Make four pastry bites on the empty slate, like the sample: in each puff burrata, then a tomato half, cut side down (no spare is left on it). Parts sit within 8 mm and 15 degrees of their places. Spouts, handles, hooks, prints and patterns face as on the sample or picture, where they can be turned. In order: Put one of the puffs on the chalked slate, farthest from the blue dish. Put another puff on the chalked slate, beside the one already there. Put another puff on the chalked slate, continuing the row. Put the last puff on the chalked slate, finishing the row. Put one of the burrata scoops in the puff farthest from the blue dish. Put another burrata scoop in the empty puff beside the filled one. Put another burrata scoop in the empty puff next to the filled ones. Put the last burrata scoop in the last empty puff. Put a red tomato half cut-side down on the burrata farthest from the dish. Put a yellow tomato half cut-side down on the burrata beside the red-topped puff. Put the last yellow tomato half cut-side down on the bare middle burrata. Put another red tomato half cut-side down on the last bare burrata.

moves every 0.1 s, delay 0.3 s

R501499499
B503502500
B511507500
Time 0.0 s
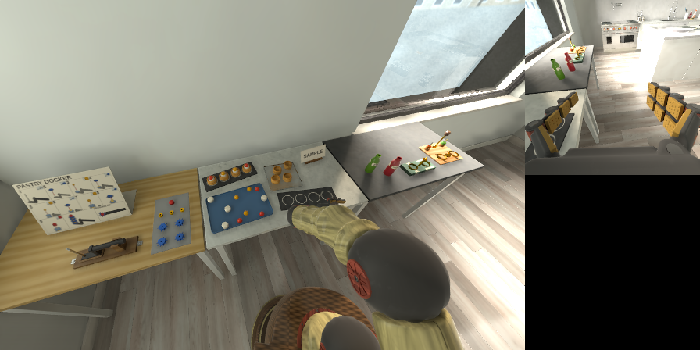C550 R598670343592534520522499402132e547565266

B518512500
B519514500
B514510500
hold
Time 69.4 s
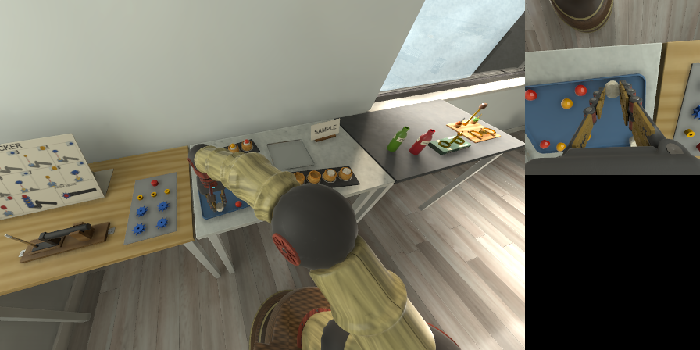C550 R456661351500600500404500471029e520554277

R548491518500502500500
R549497519500503500500
R549498520500503499500
R549499519500503499500
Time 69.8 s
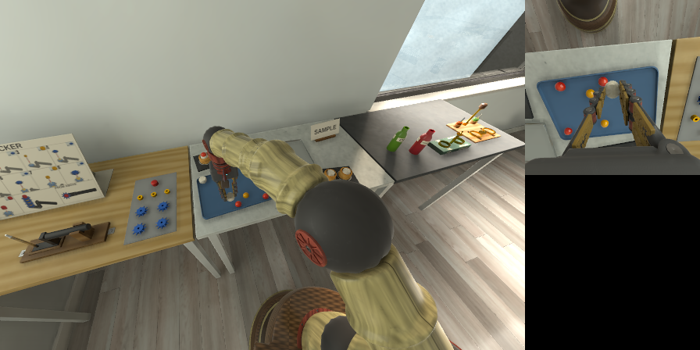C550 R471651357500600500404500473029e527549275

R549499519501503499500
R549498519501503499500
R549498519500503499500
R549499519500503499500
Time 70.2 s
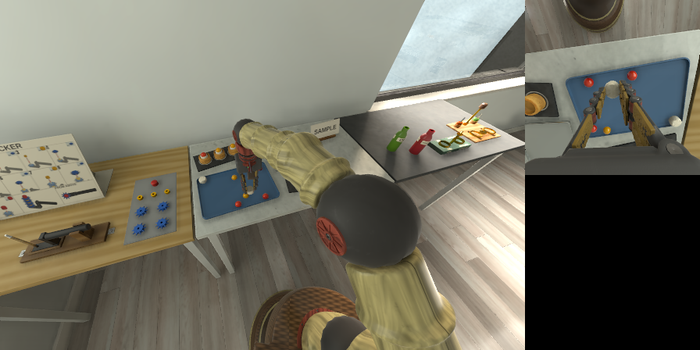C550 R491651366499600499403499478029e534548276

R549499519501503499500
R549498519501503499500
R549498519501503499500
R549498520500503499500
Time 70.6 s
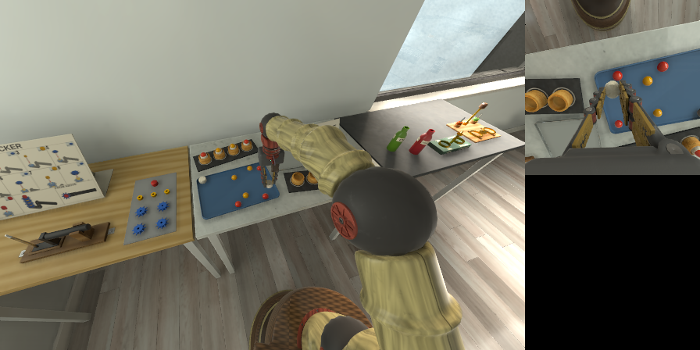C550 R512651374499600499402499482029e540548279

R549499520500503500500
R549499519501503500500
R550498518501503499500
R549498518501503499500
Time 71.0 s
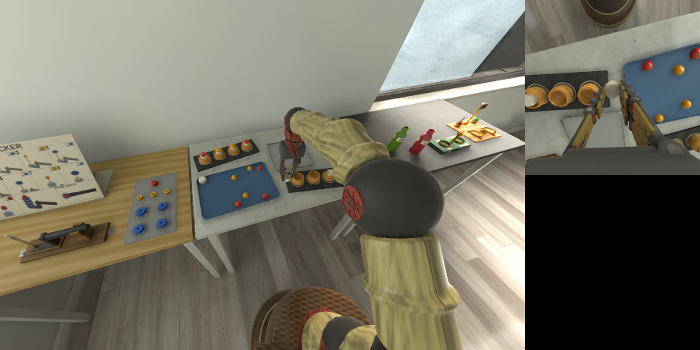C550 R532651384499600499401499486029e545549284

R548501519
R542504517500501499500
R535505513500501499500
R523507508
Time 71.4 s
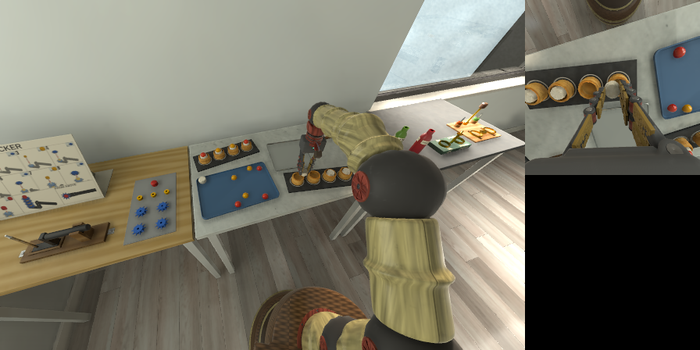C550 R553651392499600500400499490029e552551291

R512506503
R504503500
Re499514500
hold
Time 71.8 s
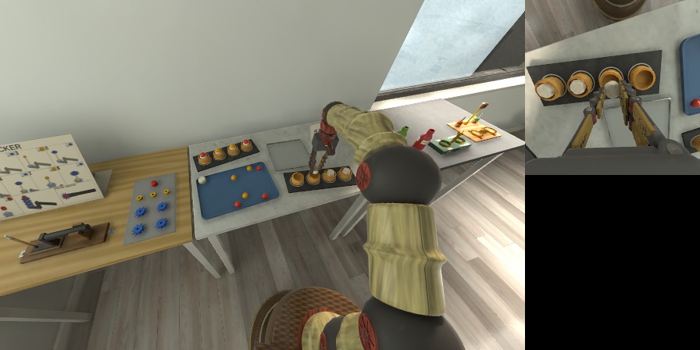C550 R565655397499600499400499491029e556555297

hold
R501501497
R501505496
R501510495
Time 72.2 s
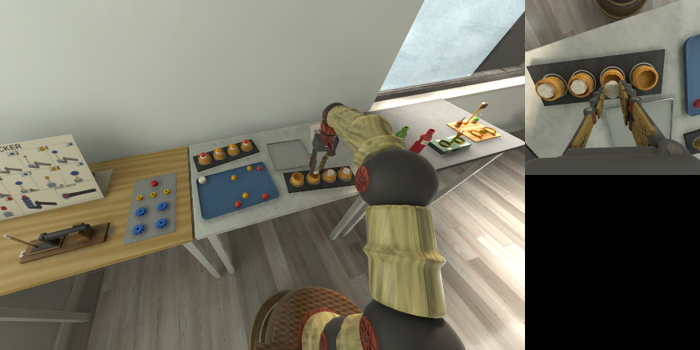C550 R566655398500600500400500491029e557557297

R501513496
R501511497
R501507498501501500509
R501503499
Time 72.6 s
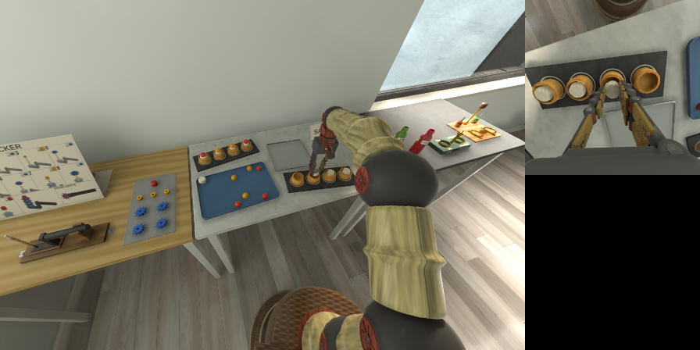C550 R566659396500600500400500491029e557557297

R501500498500500500500
hold
hold
hold
